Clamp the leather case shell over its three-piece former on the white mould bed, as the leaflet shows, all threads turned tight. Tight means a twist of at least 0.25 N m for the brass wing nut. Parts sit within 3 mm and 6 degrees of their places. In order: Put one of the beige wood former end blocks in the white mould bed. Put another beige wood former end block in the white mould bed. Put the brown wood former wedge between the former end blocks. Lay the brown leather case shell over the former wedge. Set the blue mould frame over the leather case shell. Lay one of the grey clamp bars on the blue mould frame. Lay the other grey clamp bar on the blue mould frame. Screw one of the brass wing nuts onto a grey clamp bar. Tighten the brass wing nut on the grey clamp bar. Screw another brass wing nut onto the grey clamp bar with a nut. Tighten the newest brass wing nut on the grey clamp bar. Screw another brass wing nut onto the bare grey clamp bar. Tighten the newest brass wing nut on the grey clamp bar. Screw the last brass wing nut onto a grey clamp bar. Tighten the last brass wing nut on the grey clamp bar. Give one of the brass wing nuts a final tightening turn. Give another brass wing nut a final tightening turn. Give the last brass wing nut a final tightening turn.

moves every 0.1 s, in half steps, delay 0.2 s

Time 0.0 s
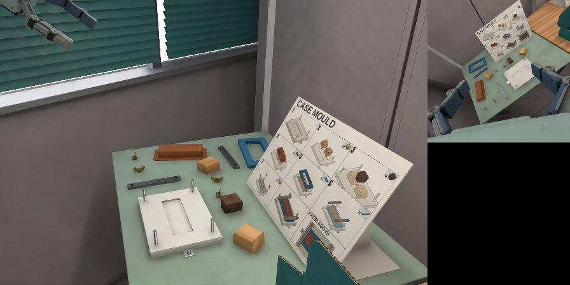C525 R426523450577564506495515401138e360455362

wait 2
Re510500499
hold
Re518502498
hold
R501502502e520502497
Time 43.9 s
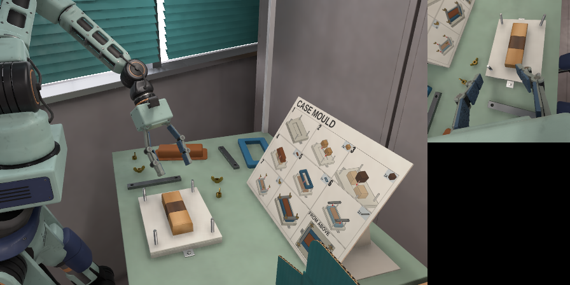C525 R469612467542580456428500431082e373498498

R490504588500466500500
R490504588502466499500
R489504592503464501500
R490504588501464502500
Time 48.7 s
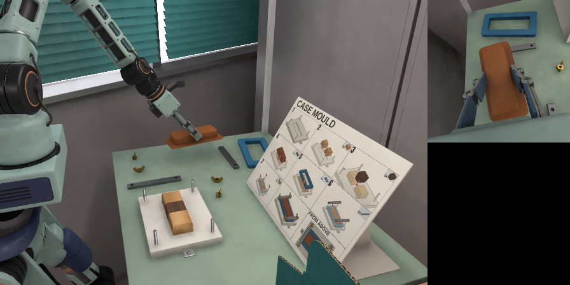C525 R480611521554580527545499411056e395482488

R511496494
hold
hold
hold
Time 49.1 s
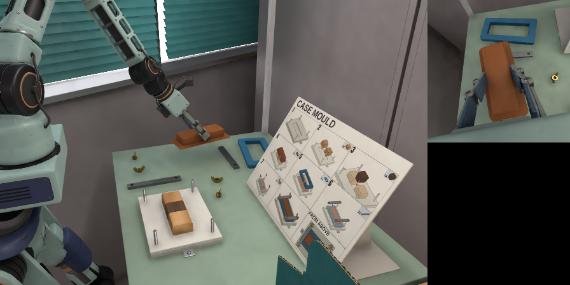C525 R485610518552580530550500413056e403480484

B500498500
B500492500
B500483500
R501498497502498499500 B500476500
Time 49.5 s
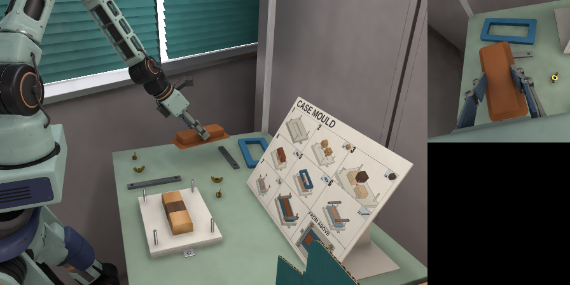C525 R485610518553580529549499413056e403480483

B501472499
B501471499
B500473500
B500478500
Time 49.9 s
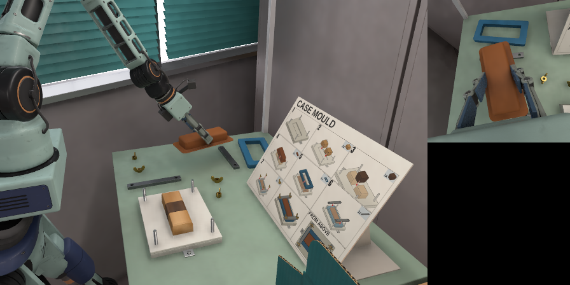C525 R489610508553579530550500413056e407480472

B500486500
B500494500
hold
hold
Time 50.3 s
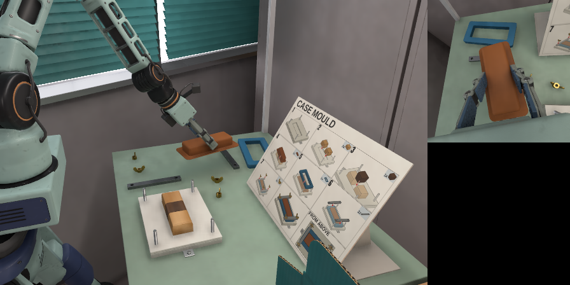C525 R491610500553579530550500413056e409480466

hold
hold
hold
R496500482500490500500
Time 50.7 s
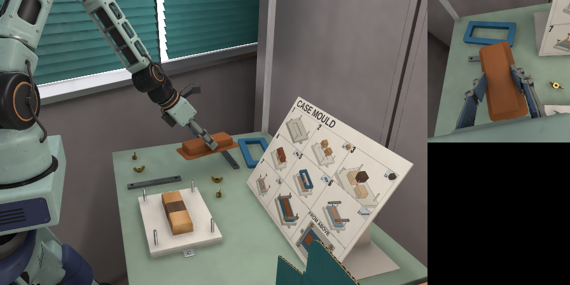C525 R491610500553579530550500413056e409480466

R491500463500480500500
R488498447500470500500
R486498441500466500500
R485500438500464500500
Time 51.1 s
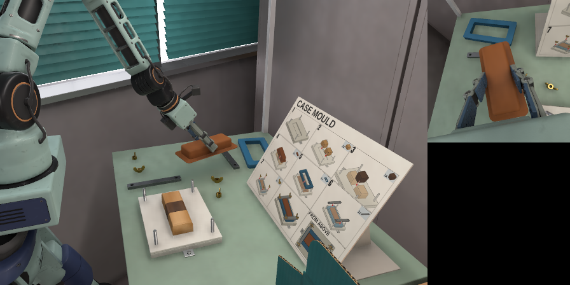C525 R490610493549579537561499421056e414477461

R484500436501462502500
R484500434499462503500
R483500432498462501500
R483500432500462500500
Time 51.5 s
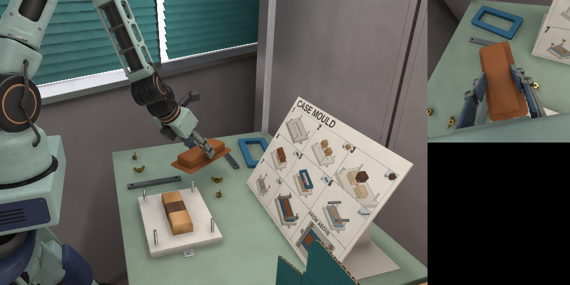C525 R487610481538579547578500438056e423474455

R486500433500462500500
R485500431498462501500
R485500431498462501500
R486500433498462501500
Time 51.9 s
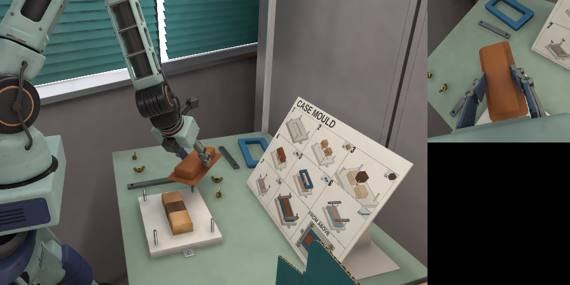C525 R483609465521579557594499466056e436474445

R486502433498462501500
R486500433500462500500
R485502431500462500500
R485504431498462501500
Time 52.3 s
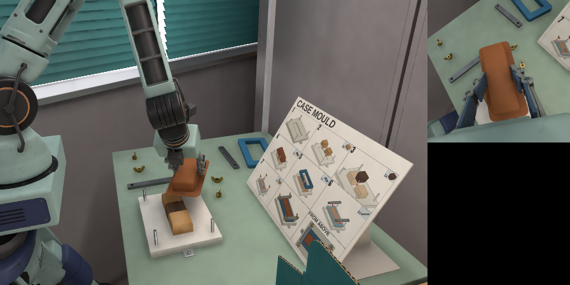C525 R479609452506580560600499490056e444476440

R484506434498462501500
R484508442498466501500e536518471
R486514452500472500500e530498428
R490524470498482501500e523490412
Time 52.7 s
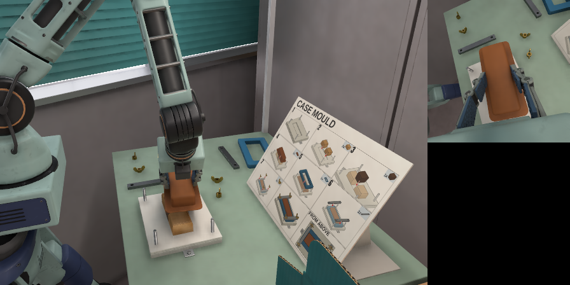C525 R475610436487580559598500522056e455481433

R495528487e516494425
R497518499499498498500e509498457
Re501498485
hold
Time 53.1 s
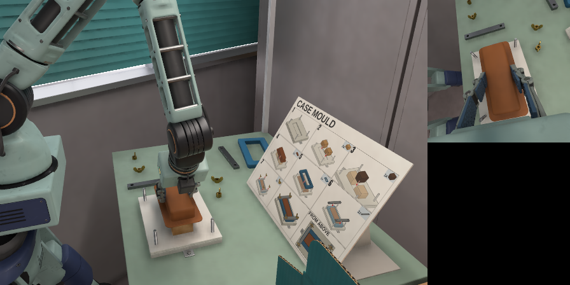C525 R474615432482580558595500530056e459480418

R500500500
R500502500
R499510503501500502500e506504487
R498516505e511506477
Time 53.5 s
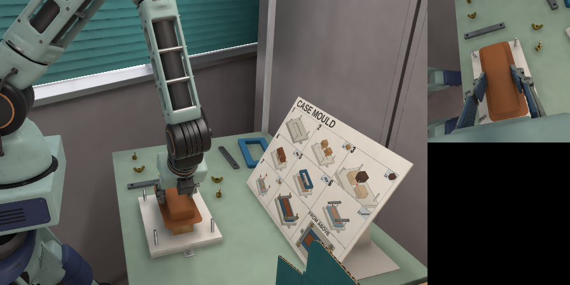C525 R473615432482580558595500530056e459479418

R499516503e512506475
R498516501e510506473
R500516500e508506474
R500514500e509506476
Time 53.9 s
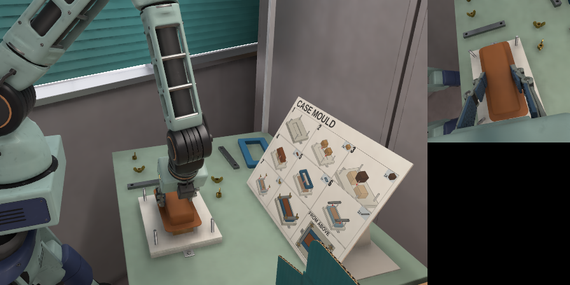C525 R473619433481579558595500530056e461481414

R500516500e511508475
R499518498e510510473
R499516498e509510476
R500514500e509508478
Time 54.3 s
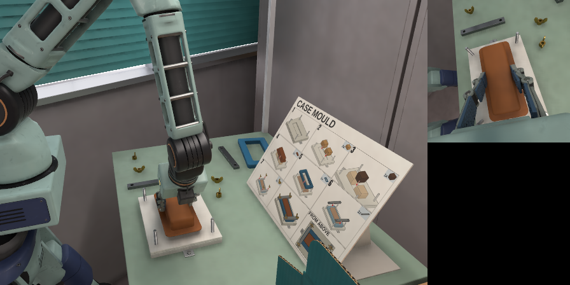C525 R473622433481579558595500530056e463482409

R501512502e507506483
R502508499e504504488
hold
hold
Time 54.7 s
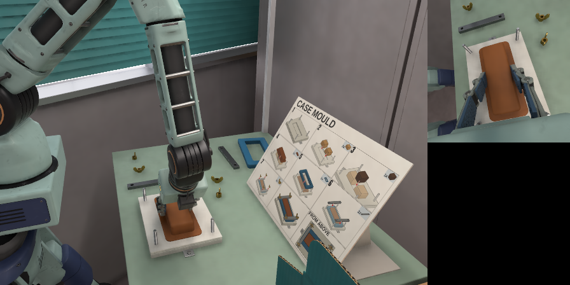C525 R473625433481579558595501530056e465484404

hold
R500502500499500498540
R500502500499500498540
R500504500500500500540
R500500500500500500540
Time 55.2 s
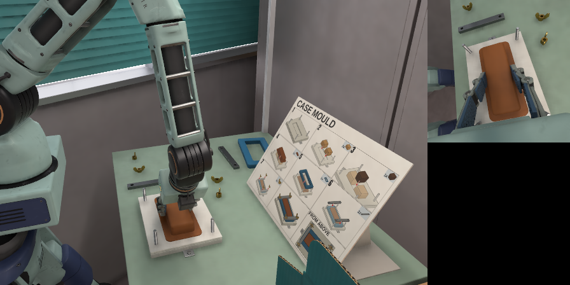C525 R473625433481579558595501530056e465484403

R500500500499500498540
R500500500499500498540
hold
hold
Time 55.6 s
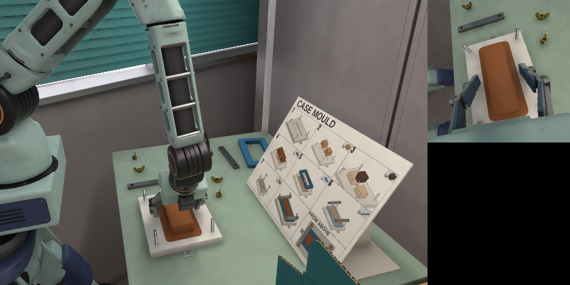C525 R473626433482580558595500530101e465485403

hold
hold
R500484500
R500456500
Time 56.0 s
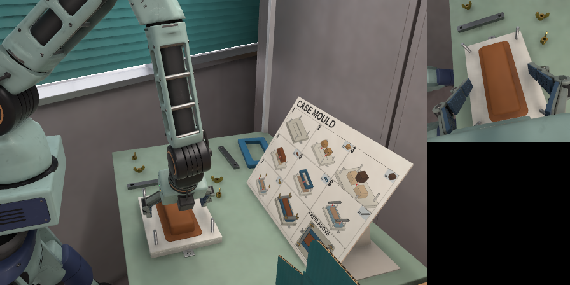C525 R473626433482580558595500530127e465485403

R503432508
R510418518498502501500
R523422536496504501500
R540436560496504499500
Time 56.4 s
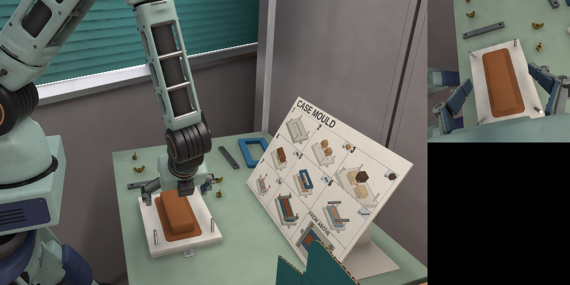C525 R474613434483580557596500529127e455475406

R552462577496504499500
R559486586496504499500
R562500589497506499500
R562504589497506497500
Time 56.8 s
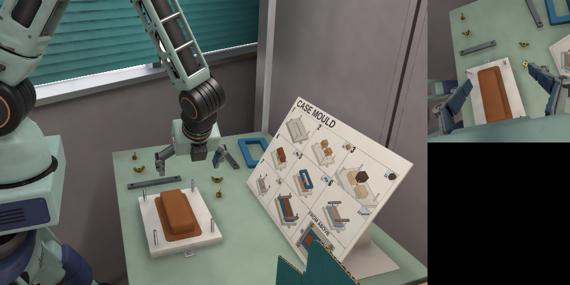C525 R483603447484582555596501526127e448470412

R560506589497506497500
R561508591497506497500
R562508589495506498500
R562508589495506498500
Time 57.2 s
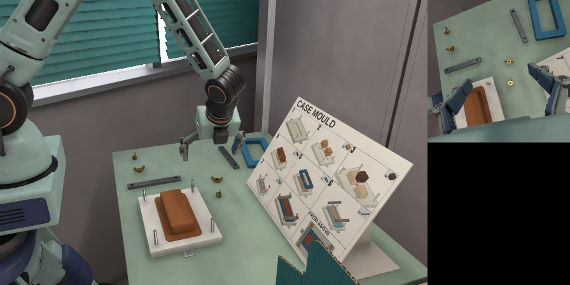C525 R498605469487584552597501522127e453476424

R562508589497506497500
R561508587497506497500
R561506587497506497500
R562506589497506497500
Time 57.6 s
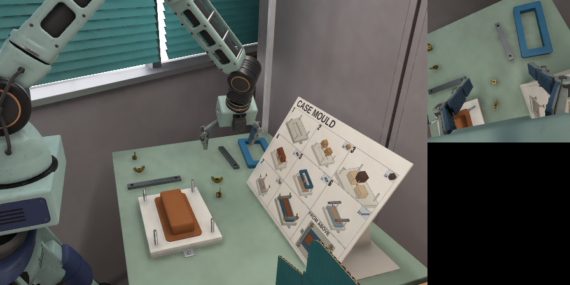C525 R509606486489586549598501519127e457482433

R561508587497506497500
R564510588497506497500
R560516587497506497500
R558524584497506497500
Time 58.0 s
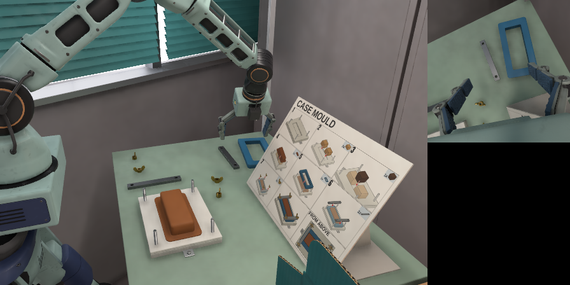C525 R524608508492588546599501515127e462497447

R549536576497506497500
R537552559497506497500
R522556539
R512552521
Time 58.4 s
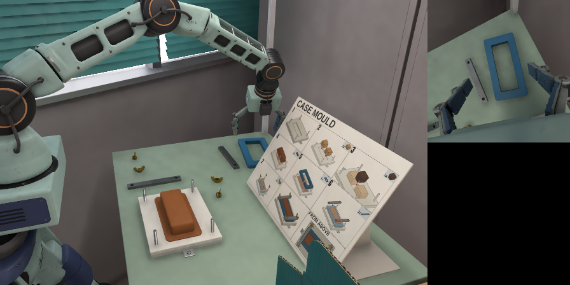C525 R533614523494590544599501512127e466512455

R505538509
hold
hold
hold
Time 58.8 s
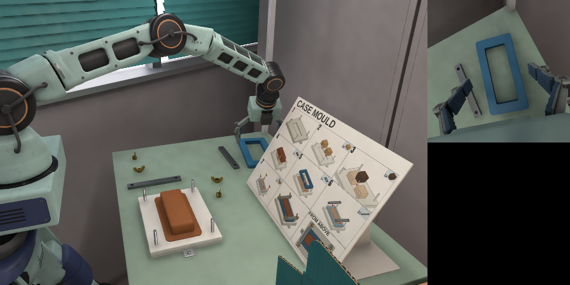C525 R535623527495590544599501511127e468525458

hold
R501518502498500501500
R500534506498502501500
R501542508
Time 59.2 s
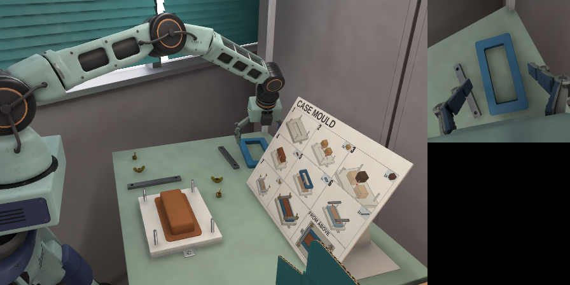C525 R536623527495590544599500511127e468524458

R500536506
R500530506
R500522506
R501512502
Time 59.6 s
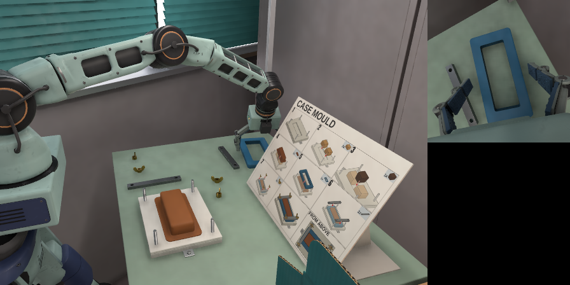C525 R535632529495590543600501510127e469531459

R500504500
hold
hold
R500500500500500500460
R500500500500500500460
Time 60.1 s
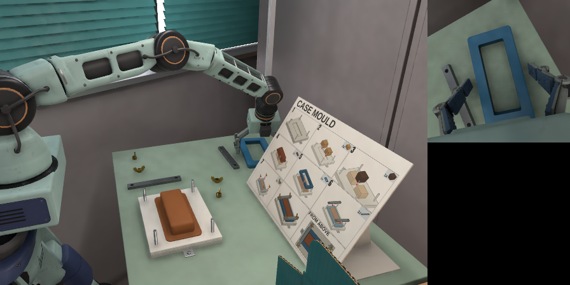C525 R535634529495590543600501510127e469534460

R500500500500500500460
R500500500500500500460
R500500500500500500460
R500500500500500500490
